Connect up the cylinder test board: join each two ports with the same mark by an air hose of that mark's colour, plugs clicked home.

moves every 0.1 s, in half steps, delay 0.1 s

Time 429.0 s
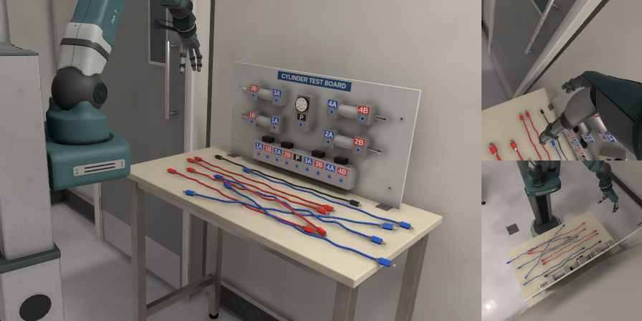C518 R458545646500600500530500595096t515488623i521606624m504606625e428468536

hold
R513500496500502500500
R538500488500508500500
R563500478500512500500
R583500468500516500500
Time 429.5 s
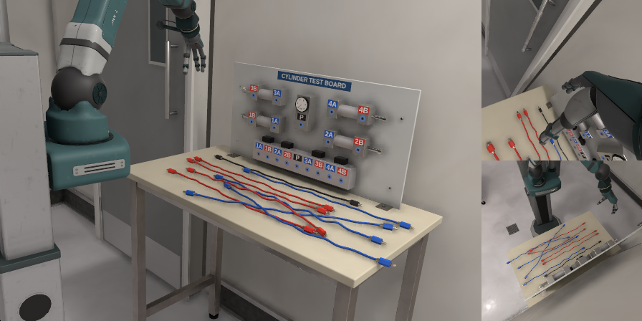C518 R462545645500600500532500595096t515488623i521606624m504606625e429468536

R595498463500518500500
R600498456500520500500
R603500451500520500500
R603500447500520500500
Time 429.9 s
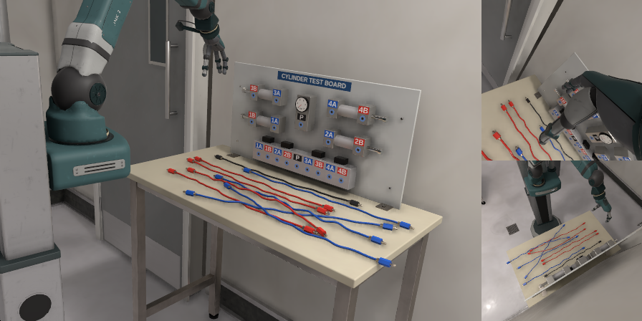C518 R483545637500600500546500589096t515488623i521606624m504606625e433468534

R600500443500520500500
R598500439500520500500
R593500435500520500500
R593500430500520500500
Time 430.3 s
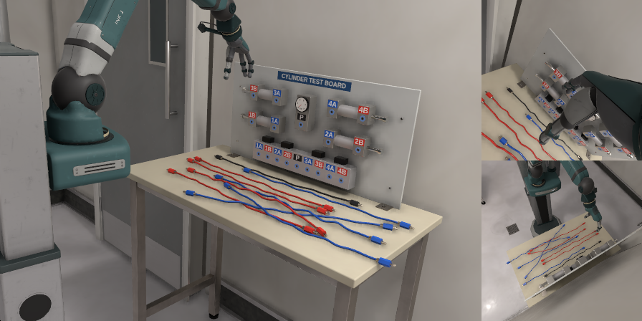C518 R503545625500600500559500581096t515488623i521606624m504606625e439468531

R590500427500520500500
R589500426500520500500
R584500421500520500500
R582500418499520497500
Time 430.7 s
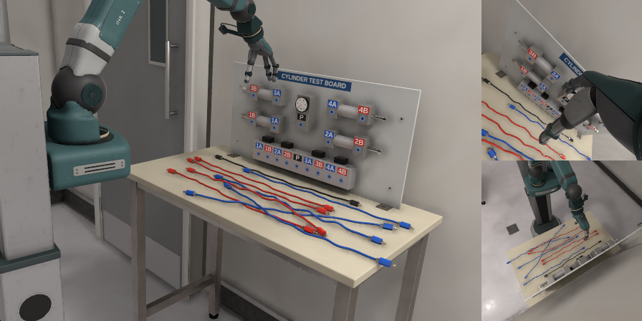C518 R521545611499600500570500571096t515488623i521606624m504606625e444468527

R579500414499520497500
R575500412500520500500
R572500411500520500500
R569500407498520499500
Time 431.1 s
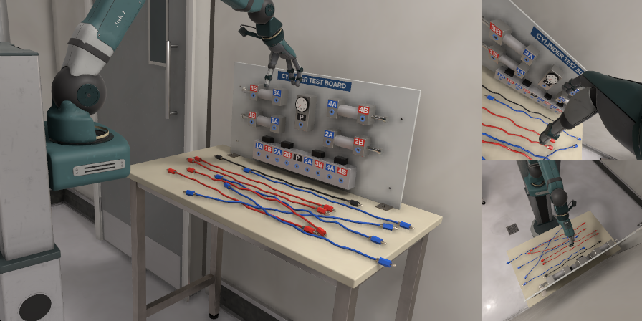C518 R537545594500600500580500560096t515488623i521606624m504606625e448468522

R566500404498520499500
R562500404500520500500
R558500402500520500500
R553500399500520500500
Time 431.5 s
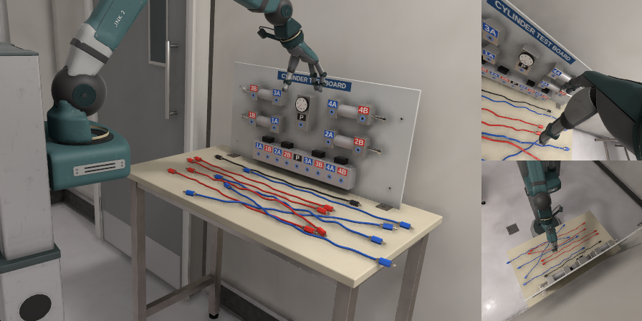C518 R550545575500600500588500548096t515488623i521606624m504606625e451468517

R550500395500520500500
R547500394500520500500
R543500392498520499500
R539500392498520499500
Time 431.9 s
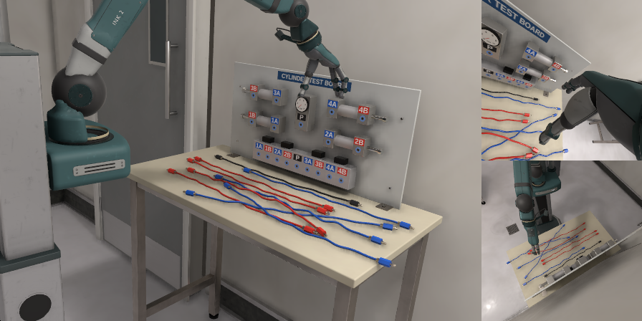C518 R560545554500600500594500534096t515488623i521606624m504606625e454468512

R535500390500520500500
R531500390500520500500
R525500387500520500500
R521500387498520499500
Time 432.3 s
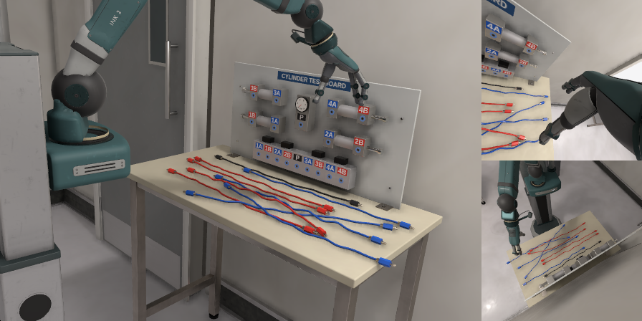C518 R567545531500600500598500520096t515488623i521606624m504606625e456468506

R517500390498518499500
R514500397500518500500
R509500415500516500500
R505500433500512500500
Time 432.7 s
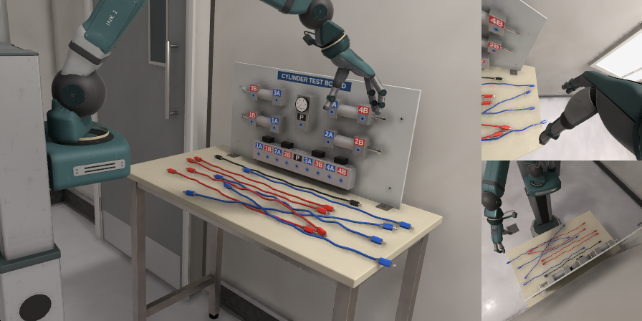C518 R570545512500600500600500508096t515488623i521606624m504606625e457468500

R502500456
R500500478498502499500
hold
hold
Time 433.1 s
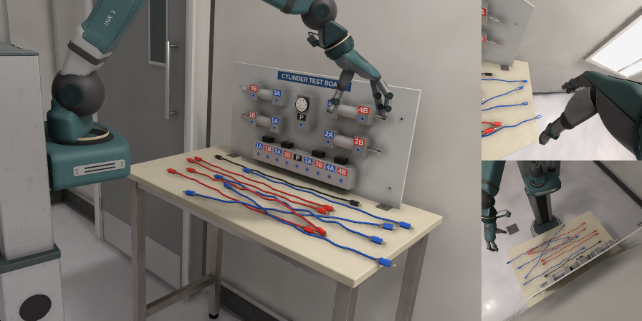C518 R571546503500600500600500502096t515488623i521606624m504606625e457468497

hold
B500500495
B500500481
B500500462
R501500498 B500500446
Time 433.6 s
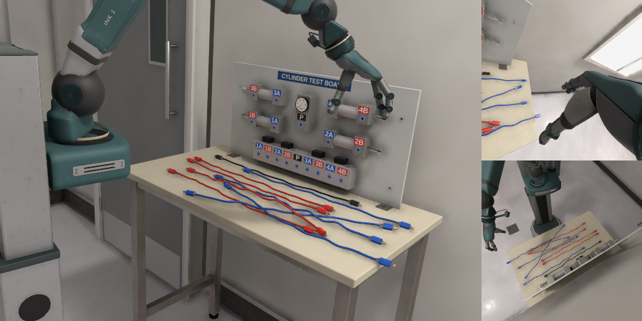C518 R571545499500600499600500500096t515488623i521606624m504606625e457468496

R502500496 B500500437
B500500434
B500500437
B500500447
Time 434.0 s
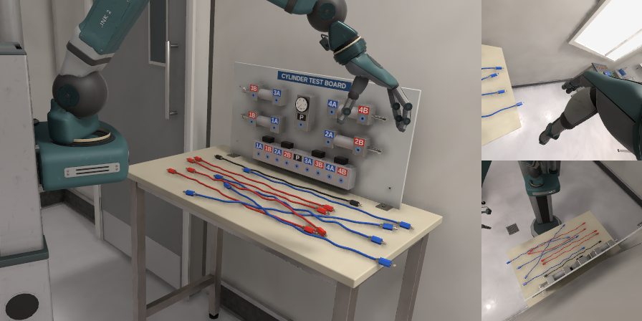C518 R571546470500600499599500483096t515488623i521606624m504606625e458468486

B500500462
R500498502 B500500481
B506500501
R499500504 B520500519
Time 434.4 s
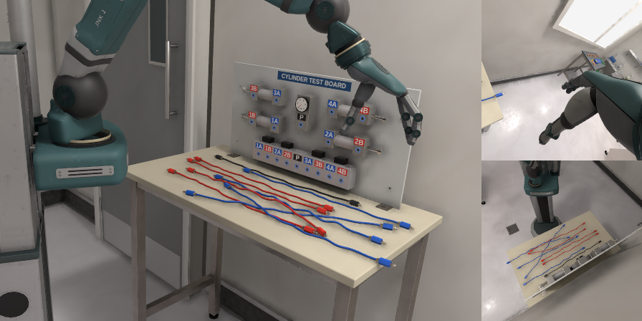C518 R568546451500600500596500472096t515488623i521606624m504606625e458468480

B533501531
B538501534
B529501527
R495496497 B514500512
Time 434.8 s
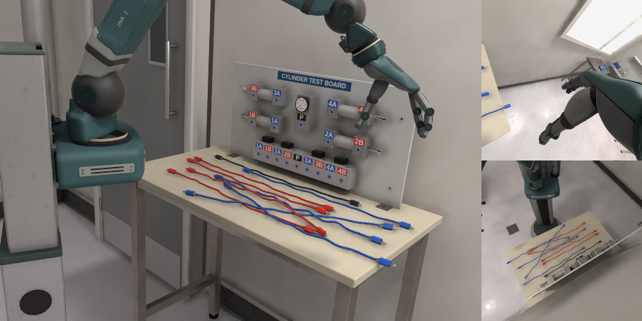C518 R581546467500600500598500479096t515488623i521606624m504606625e468468488

R491494494
hold
hold
hold
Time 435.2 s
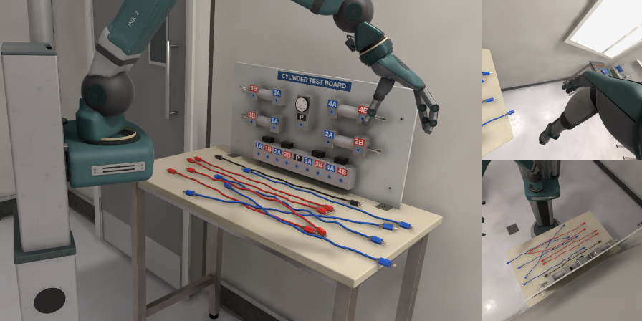C518 R583545471500600500598500480096t515488623i521606624m504606625e471468491

hold
hold
R500500500
hold
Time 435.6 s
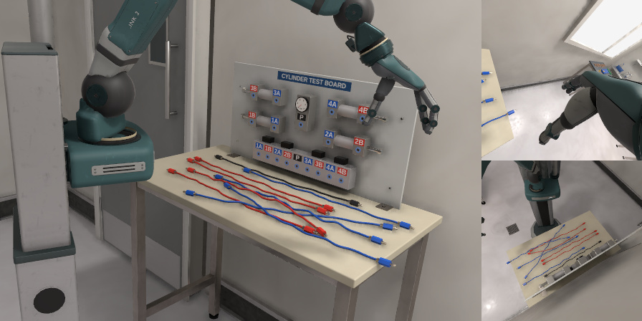C518 R583545472500600500598500480096t515488623i521606624m504606625e471468491

hold
hold
R500506500
R500520500e500518500
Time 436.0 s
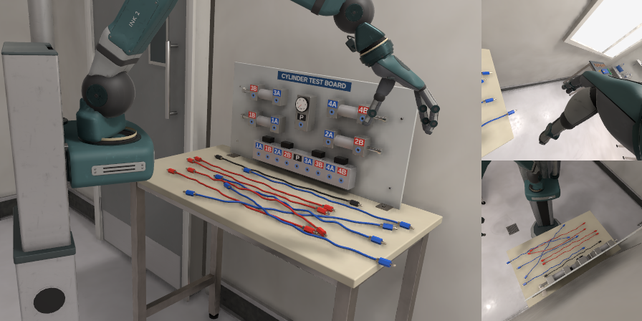C518 R584545472500600500598500480096t515488623i521606624m504606625e471468491

R500532500e500536500
R500536500e498542500
R500526500e498530500
hold
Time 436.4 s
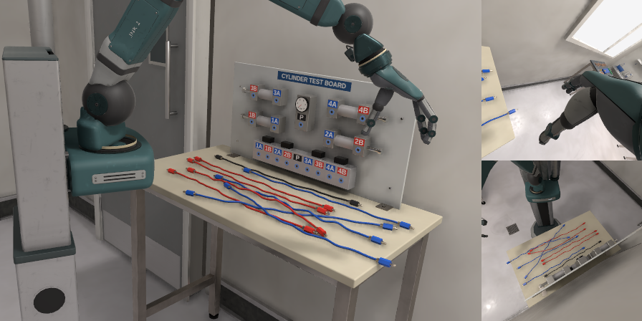C518 R584551472500600500598500480096t515488623i521606624m504606625e471474491

hold
hold
hold
hold
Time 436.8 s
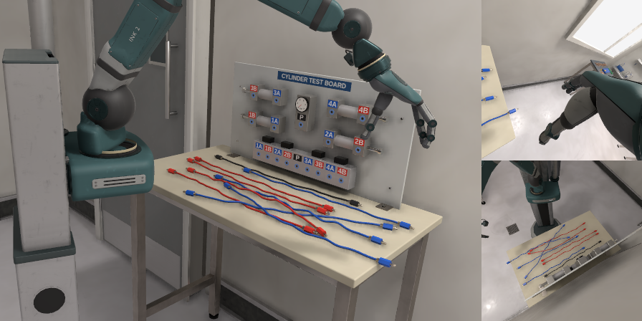C518 R584553472500600500598500480096t515488623i521606624m504606625e471476491

hold
Ri499500500m500490500
Ri497500500m500466493
Ri495500500m501445471
Ri495500500m502450457
Rm502472461
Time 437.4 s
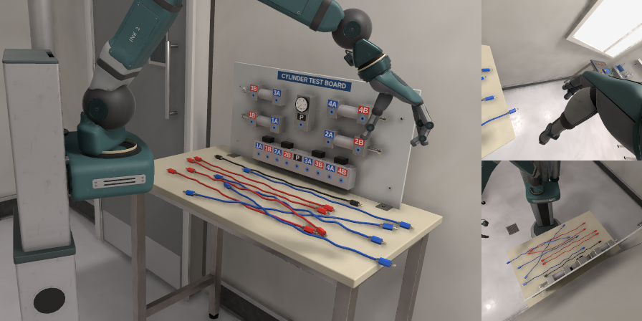C518 R584553472500600500598500480085t515488623i518605624m504572617e471476491

hold
Rm500498492
Rm500500494
Rm500500496
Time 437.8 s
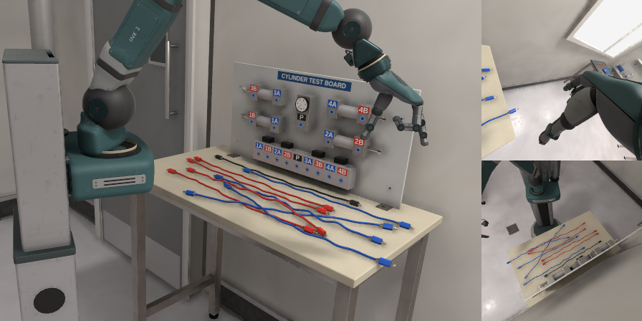C518 R584553472500600500598500480072t515488623i515605624m506544579e471476491

hold
hold
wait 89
R489506520502498499500t500502501i500496501
R477514544t500512502i500483499
